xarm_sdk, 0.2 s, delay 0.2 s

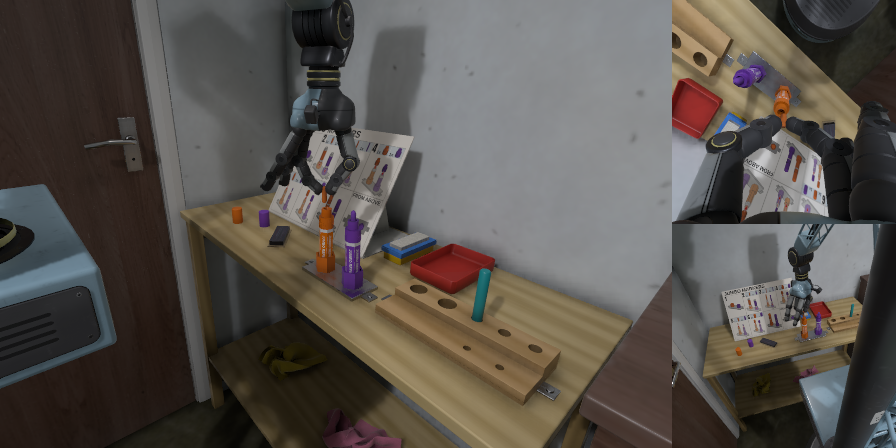R 586 73 994, 0 0 -100, -55 83 0, 4, tips 0 -15 175, 30 107 171, 0 12 177, -30 95 176. Camera 134 -455 1179, 63 69 -36, 74 -67 1
arm.set_servo_cartesian([586.4, 72.8, 993.9, -179.7, 0.0, -146.4])
arm.set_gripper_position(21)
arm.move_thumb(0.0, -15.1, 175.2)
arm.move_index(30.3, 106.8, 171.1)
arm.move_middle(0.0, 11.9, 177.3)
arm.move_ring(-30.3, 94.5, 176.3)

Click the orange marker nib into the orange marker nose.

arm.set_servo_cartesian([588.4, 71.5, 991.6, -180.5, 0.0, -146.4])
arm.set_gripper_position(0)
arm.move_thumb(0.0, 2.9, 166.7)
arm.move_index(30.3, 108.3, 170.7)
arm.move_middle(0.0, -15.6, 163.3)
arm.move_ring(-30.3, 95.5, 176.3)
